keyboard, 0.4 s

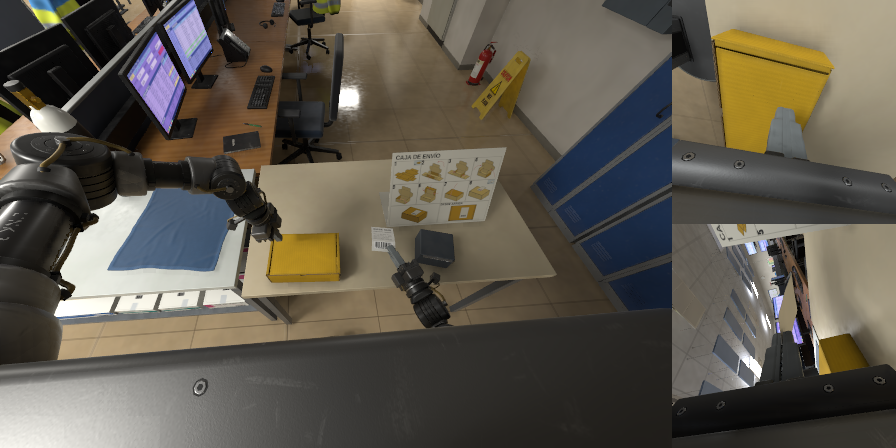R 177 663 326, -41 4 91, 0 100 -4, 0. L -192 661 371, 21 98 1, -2 0 100, 0. Base. Head -4 57. Camera 812, 0 84 54, 100 0 0

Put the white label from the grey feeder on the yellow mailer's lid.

R> a93 f7 s8 k1 q3 x1 L> z3
